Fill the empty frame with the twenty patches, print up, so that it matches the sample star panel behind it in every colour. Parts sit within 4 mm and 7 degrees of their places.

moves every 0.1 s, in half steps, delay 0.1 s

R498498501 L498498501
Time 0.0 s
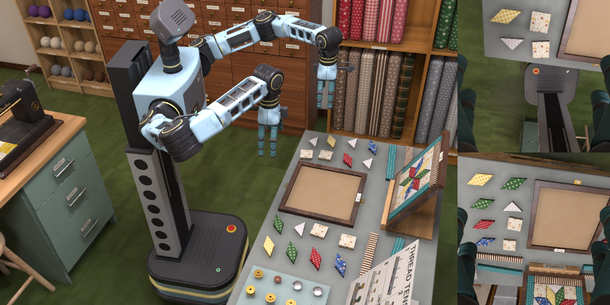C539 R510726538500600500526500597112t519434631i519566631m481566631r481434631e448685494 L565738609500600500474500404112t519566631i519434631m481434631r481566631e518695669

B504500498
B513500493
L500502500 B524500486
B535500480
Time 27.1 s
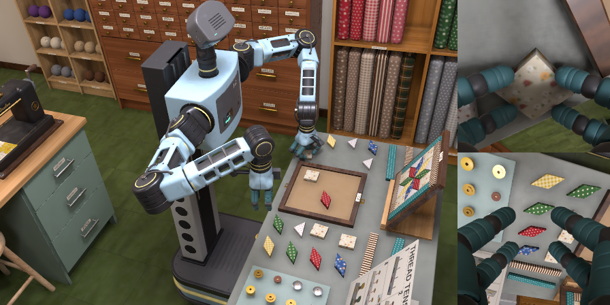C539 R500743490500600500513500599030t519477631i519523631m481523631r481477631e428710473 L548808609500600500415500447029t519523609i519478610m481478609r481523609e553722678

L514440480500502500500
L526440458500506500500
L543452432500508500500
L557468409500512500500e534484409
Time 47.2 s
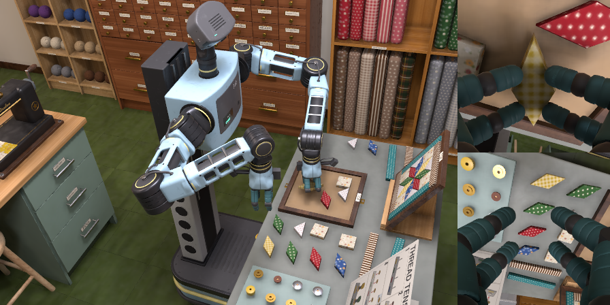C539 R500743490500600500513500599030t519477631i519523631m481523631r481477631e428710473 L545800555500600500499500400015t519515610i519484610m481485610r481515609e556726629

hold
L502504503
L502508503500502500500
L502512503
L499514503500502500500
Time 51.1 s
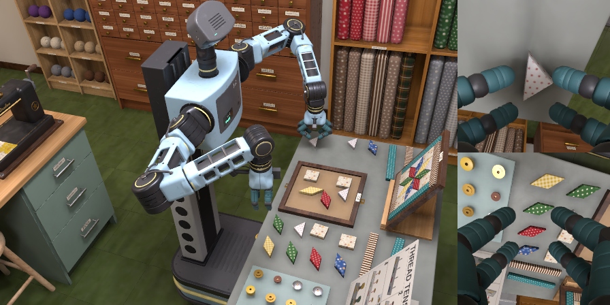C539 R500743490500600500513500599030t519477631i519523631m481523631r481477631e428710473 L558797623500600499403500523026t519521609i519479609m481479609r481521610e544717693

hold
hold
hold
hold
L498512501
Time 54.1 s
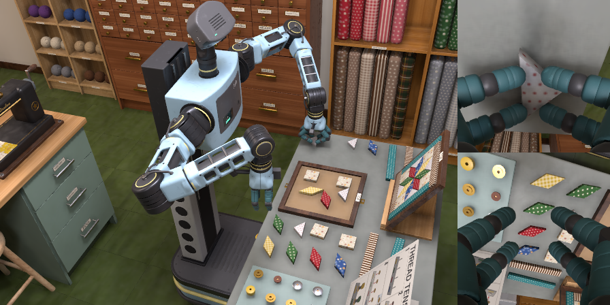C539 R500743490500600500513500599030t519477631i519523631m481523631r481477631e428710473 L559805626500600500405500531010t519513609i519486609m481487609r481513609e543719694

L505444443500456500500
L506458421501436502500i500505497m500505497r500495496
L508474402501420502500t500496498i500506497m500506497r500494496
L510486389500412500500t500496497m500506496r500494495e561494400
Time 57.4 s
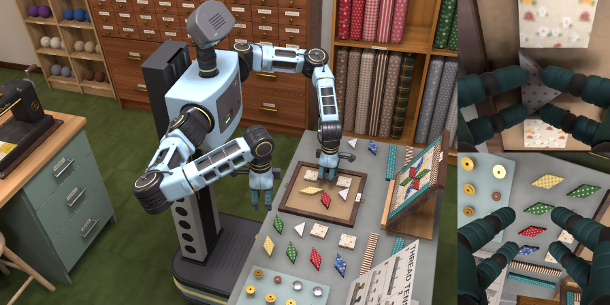C539 R500743489500600500513500599030t519477631i519523631m481523631r481477631e428710473 L564806572500600500461500408010t519513609i519486609m481487609r481513609e559725644

hold
hold
Lt500498499m500504498
Lt500499500i500502499m500502499r500498499
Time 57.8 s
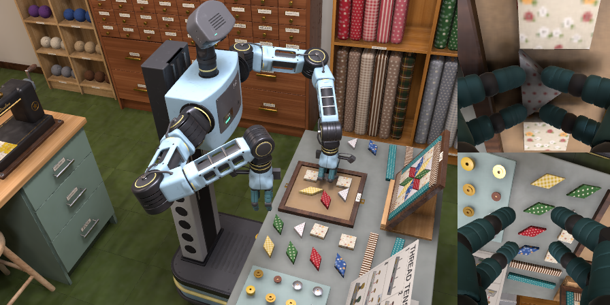C539 R500743489500600500513500599030t519477631i519523631m481523631r481477631e428710473 L564806572500600500461500408010t519513609i519486609m481487609r481513609e559725644

Lt500501500i500499500m500499500r500501500
L499498503498498501500t500503500i500497500m500497500r500503500
Lt500505500i500495500m500495500r500505500
Lt500507500i500493500m500493500r500507500
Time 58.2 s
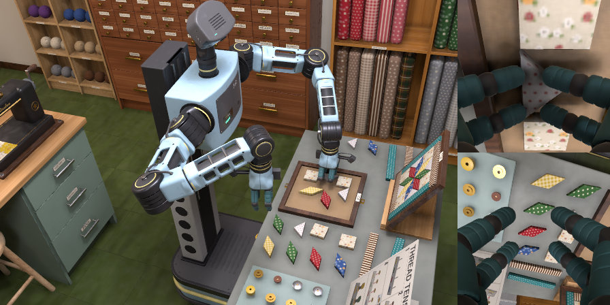C539 R500743489500600500513500599030t519477631i519523631m481523631r481477631e428710473 L564806572500600500461500408013t519514609i519485609m481485609r481514609e559725644

L498498501500500500500r500506500
hold
hold
hold
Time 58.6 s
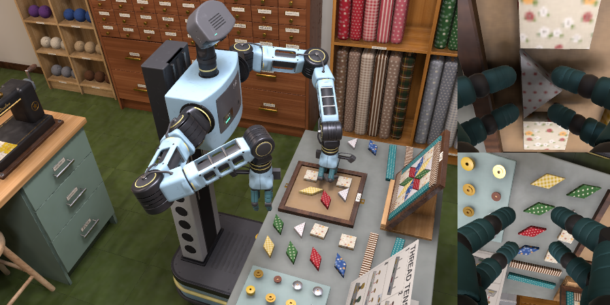C539 R500743489500600500513500599030t519477631i519523631m481523631r481477631e428710473 L564806572500600500461500408025t519521609i519479609m481480609r481520609e559725645

L499498503
L499488503
L499474503
L506460510500492500500
L516452526500478500500e504470526
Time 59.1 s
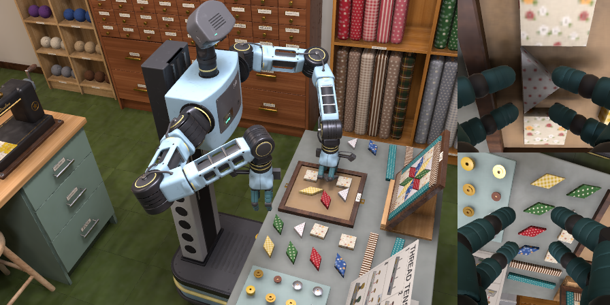C539 R500743489500600500513500599030t519477631i519523631m481523631r481477631e428710473 L564804572500600500461500408026t519521609i519479609m481479609r481521609e559724645

L532454549500456500500
L549464573500434500500
L561478589500418500500
L567488600500410500500
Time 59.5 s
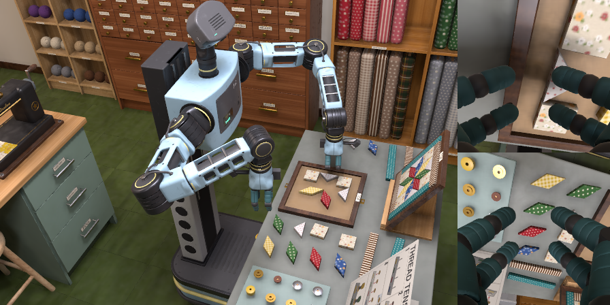C539 R500743489500600500513500599030t519477631i519523631m481523631r481477631e428710473 L570797581500600499487499401026t519521609i519479609m481479609r481521609e560720652

L571496602501406502500
L572498604501406502500
L572500604503404501500
L570500605502404499500
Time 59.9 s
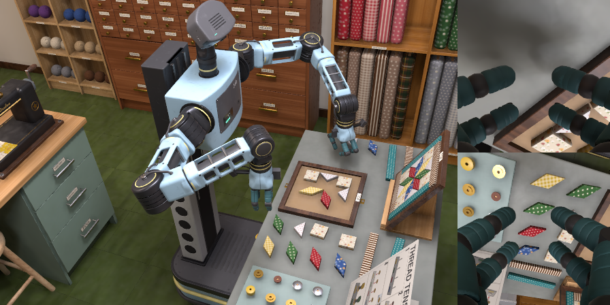C539 R500743490500600500513500599030t519477631i519523631m481523631r481477631e428710473 L582796597499600499540499408026t519521609i519479609m481479609r481521609e558719665

L568502601502406499500
L566504598502410499500
L558508584500424500500e489498528
L544512565502442499500
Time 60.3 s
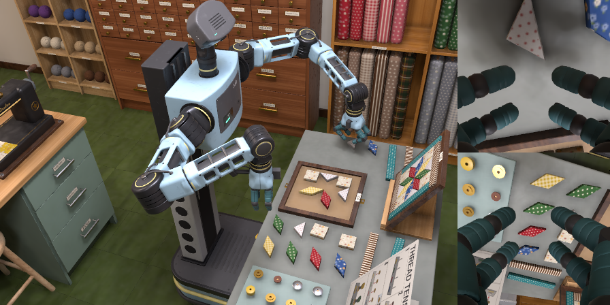C539 R500743490500600500513500599030t519477631i519523631m481523631r481477631e428710473 L594796614500600499582500442026t519521609i519479609m481479609r481521609e555720675

L527512540502464499500
hold
hold
L499500503
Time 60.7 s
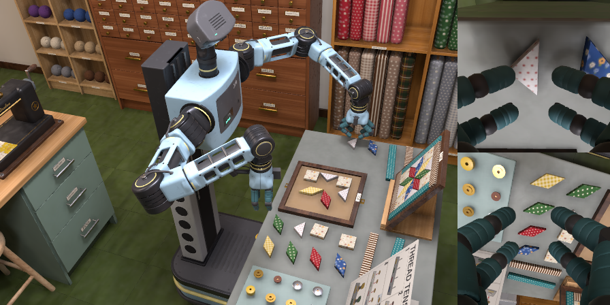C539 R500743490500600500513500599030t519477631i519523631m481523631r481477631e428710473 L598798620500600500592500461026t519521609i519479609m481479609r481521609e554719677

L498500501500500500500
hold
L497502499
L493512500
L490524499
L489538497
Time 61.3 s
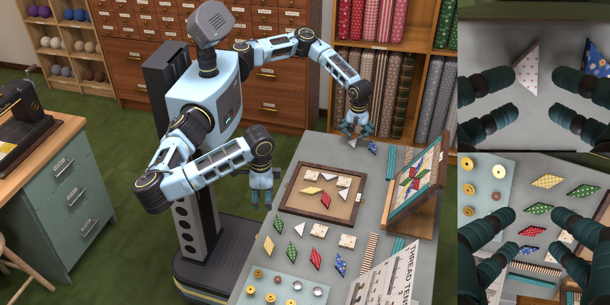C539 R500743490500600500513500599030t519477631i519523631m481523631r481477631e428710473 L598799620500600500592500461026t519521609i519479609m481479609r481521609e554720677

L492546498
L495544499
L496534500
hold
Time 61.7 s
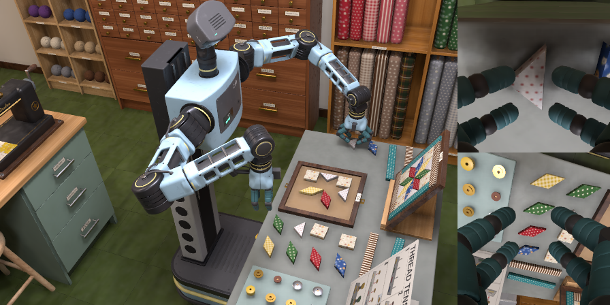C539 R500743490500600500513500599030t519477631i519523631m481523631r481477631e428710473 L597806620499600500592501461026t519521609i519479609m481479609r481521609e554722676

hold
hold
Lt500499500i500501500m500501500r500499500
Lt500495500i500505500m500505500r500495500
hold
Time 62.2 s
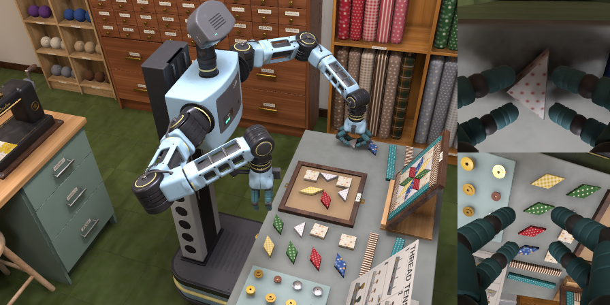C539 R500743490500600500513500599030t519477631i519523631m481523631r481477631e428710473 L597808620500600500592500461026t519521609i519479609m481479609r481521609e554723676

Lt500495500r500495500
Lt500495500i500505500m500505500r500495500
Lt500495500i500505500r500495500
Lt500495500m500505500r500495500
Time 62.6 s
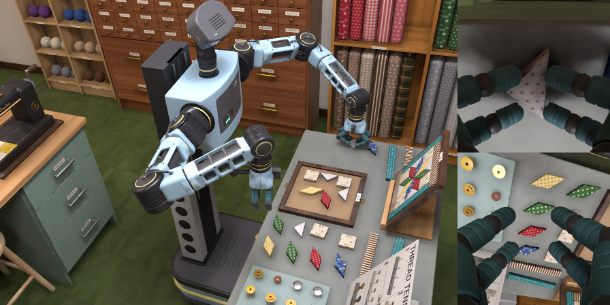C539 R500743490500600500513500599030t519477631i519523631m481523631r481477631e428710473 L597808620500600500592500461015t519515609i519484609m481484609r481515609e554723676

Lt500497500i500500501m500505500r500495500
Lt500499499i500502498m500502498r500498498
Lt500498498i500505496m500505496r500497497
Lt500497496i500508494m500507494r500495495
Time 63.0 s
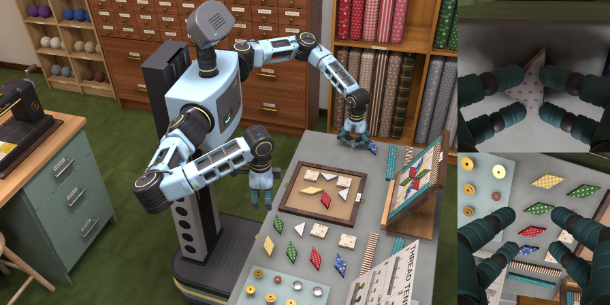C539 R500743490500600500513500599030t519477631i519523631m481523631r481477631e428710473 L597808620500600500592500461010t519512609i519485610m481486610r481512609e554723676

L498492501t500498498i500505496m500505496r500497497
L498476501i500505497
L494458494499504498500
L487442482499512498500m500504497r500496498
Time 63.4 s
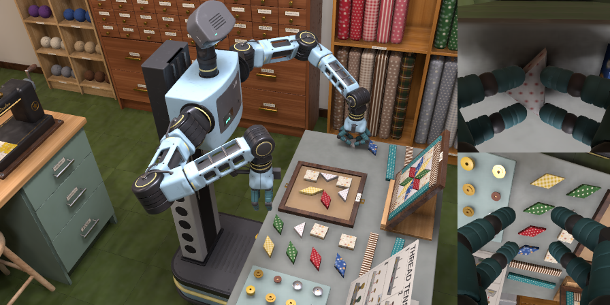C539 R500743490500600500513500599030t519477631i519523631m481523631r481477631e428710473 L597806620500600500592500461010t519512608i519486609m481487609r481513608e554723676

L474442457500524500500
L460450433500538500500i500505497m500505497
L448466410501550502500t500497498i500506496m500506496r500495497
L439482395500558500500
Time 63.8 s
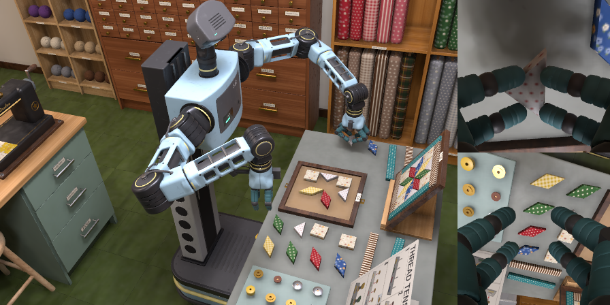C539 R500743490500600500513500599030t519477631i519523631m481523631r481477631e428710473 L592797612501600500585499447010t519512608i519486609m481487609r481513609e554720676

L435492388500562500500e526496423
L431496385500564500500
L431498385500564500500
L431498385498564501500
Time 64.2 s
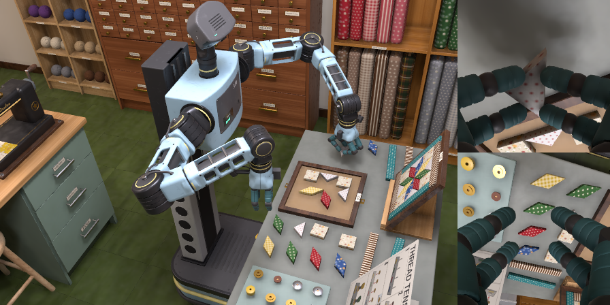C539 R500743490500600500513500599030t519477631i519523631m481523631r481477631e428710473 L582796593501600500561500421010t519512608i519486609m481487609r481513609e558719665

L431498385498564501500
L431498385498566501500i500507496m500506495
L430498384498566501500
L431500383498564501500
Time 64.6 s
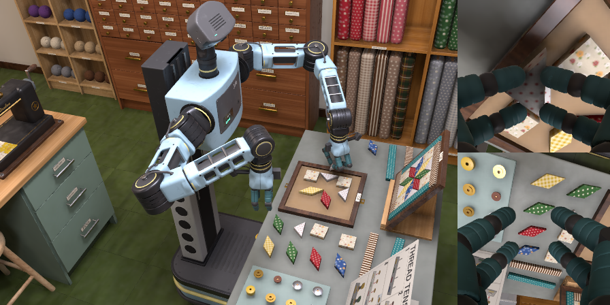C539 R500743489500600500513500599030t519477631i519523631m481523631r481477631e428710473 L570796574500600500528500404010t519512608i519486609m481487609r481513609e560720649

L432500384497564499500
L432500384497564499500
L433500389497564499500
L435506392499560498500
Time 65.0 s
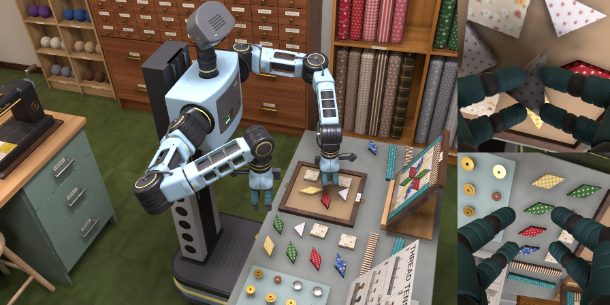C539 R500743489500600500513500599030t519477631i519523631m481523631r481477631e428710473 L559796554500600500491500400010t519512609i519486609m481487609r481513609e557722631

L446512411499550498500
L461520435497536499500
L477518462497522499500
hold
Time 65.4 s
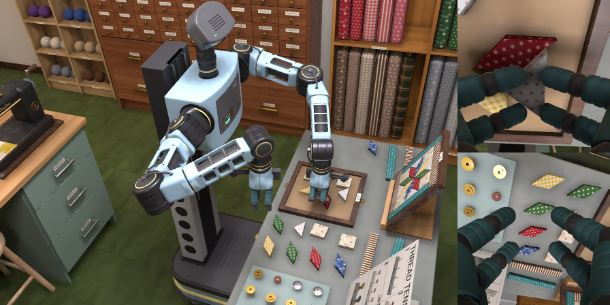C539 R500743489500600500513500599030t519477631i519523631m481523631r481477631e428710473 L550798540500600501464501407010t519512609i519486609m481487609r481513609e550725615

hold
hold
hold
L499500503
L499502503
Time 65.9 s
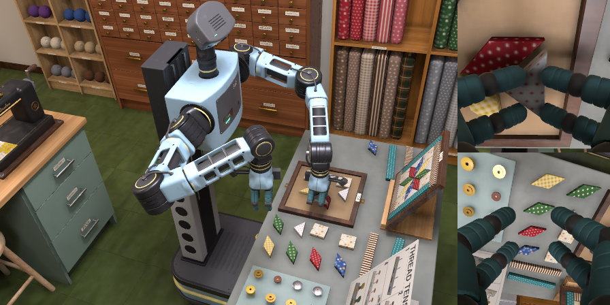C539 R500743489500600500513500599030t519477631i519523631m481523631r481477631e428710473 L549800538500600500461500408010t519512609i519486609m481487609r481513609e549726613

L499506503499502498500
L498510501
L498512501
L498512501500502500500
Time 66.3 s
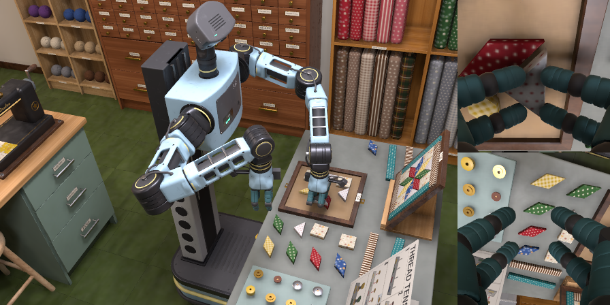C539 R500743489500600500513500599030t519477631i519523631m481523631r481477631e428710473 L549801538500600500460500408010t519512609i519486609m481487609r481513609e549726613

L498510501
L499510503
L499512503
L499512503
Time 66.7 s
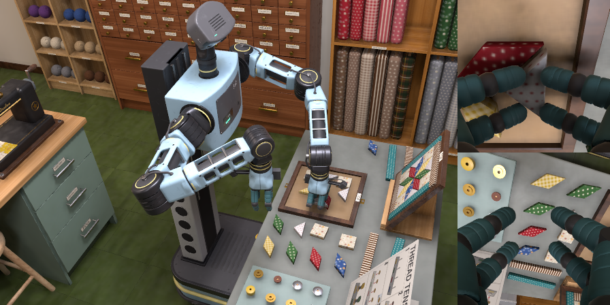C539 R500743489500600500513500599030t519477631i519523631m481523631r481477631e428710473 L549803538500600500459500409010t519512609i519486609m481487609r481513609e548727612

L498510501
L498506501
hold
hold
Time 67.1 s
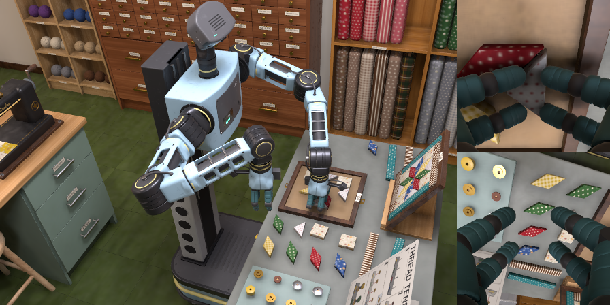C539 R500743489500600500513500599030t519477631i519523631m481523631r481477631e428710473 L549805538500600500459500409010t519512609i519486609m481487609r481513609e548728612

hold
Lt500498499i500504498m500504498r500497499
Lt500499500i500501500m500501500r500499500
L499496503t500502500i500498500m500498500r500502500
L499492503t500504500i500496500m500496500r500504500
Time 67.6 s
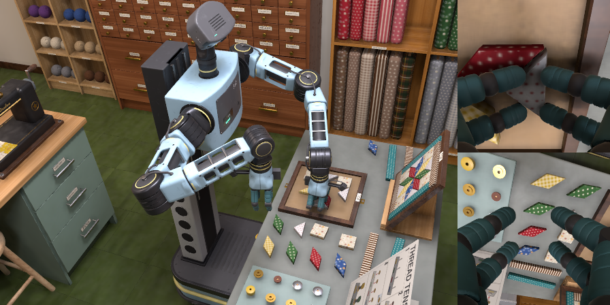C539 R500743489500600500513500599030t519477631i519523631m481523631r481477631e428710473 L549805538500600500459500409010t519512609i519486609m481487609r481513609e548728612

L499480503t500510500i500490500m500490500r500509500
L501468506500498500500i500492500m500492500
L511460519500488500500i500495500r500506500
L527460537500474500500
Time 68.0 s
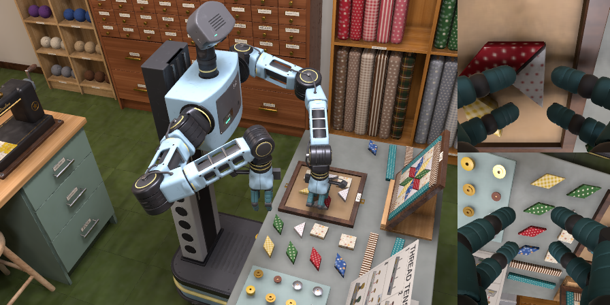C539 R500743489500600500513500599030t519477631i519523631m481523631r481477631e428710473 L549801538501600500460500408027t519521609i519478609m481479609r481520609e548727612

L552468562500454500500m500499500
L570478584499438503500r500501500
L582486598499428503500
L585492603501424502500e530484585
